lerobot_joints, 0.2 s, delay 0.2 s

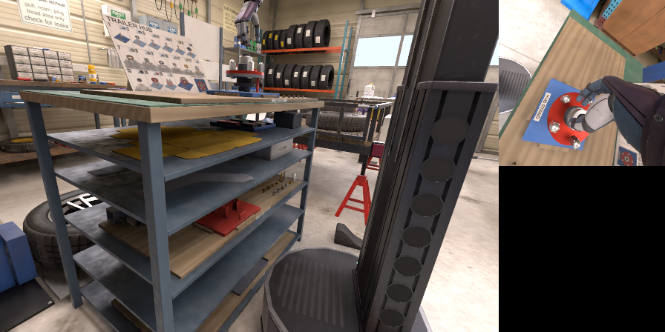R joints 85 48 -116 112 72 -50 12, 409 -141 1054, -19 -32 -93, 48 79 -37, 32, tips 13 17 105, 20 61 105, 5 62 105, -9 34 56, -18 33 49. Torso joints 895. Base. Camera 126 707 891, 29 -91 -30, -95 -32 5
{"j1.pos": 85.3, "j2.pos": 47.6, "j3.pos": -115.7, "j4.pos": 111.9, "j5.pos": 71.7, "j6.pos": -49.7, "j7.pos": 11.6, "grip.pos": 40, "thumb_x.pos": 12.9, "thumb_y.pos": 16.8, "thumb_z.pos": 104.6, "index_x.pos": 19.9, "index_y.pos": 61.1, "index_z.pos": 105.1, "middle_x.pos": 4.9, "middle_y.pos": 61.5, "middle_z.pos": 105.4, "ring_x.pos": -8.6, "ring_y.pos": 33.7, "ring_z.pos": 55.7, "little_x.pos": -18.1, "little_y.pos": 33.0, "little_z.pos": 49.1, "t1.pos": 894.8, "forward.pos": 0.0, "left.pos": 0.0, "turn_left.pos": 0.0}

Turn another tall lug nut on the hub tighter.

{"j1.pos": 85.4, "j2.pos": 51.5, "j3.pos": -114.9, "j4.pos": 110.8, "j5.pos": 68.6, "j6.pos": -51.1, "j7.pos": 26.1, "grip.pos": 39, "thumb_x.pos": 12.8, "thumb_y.pos": 16.9, "thumb_z.pos": 104.6, "index_x.pos": 20.1, "index_y.pos": 61.9, "index_z.pos": 104.9, "middle_x.pos": 4.7, "middle_y.pos": 61.0, "middle_z.pos": 104.9, "ring_x.pos": -8.7, "ring_y.pos": 33.6, "ring_z.pos": 55.2, "little_x.pos": -17.9, "little_y.pos": 33.0, "little_z.pos": 50.3, "t1.pos": 896.0, "forward.pos": -0.1, "left.pos": 0.1, "turn_left.pos": 0.0}
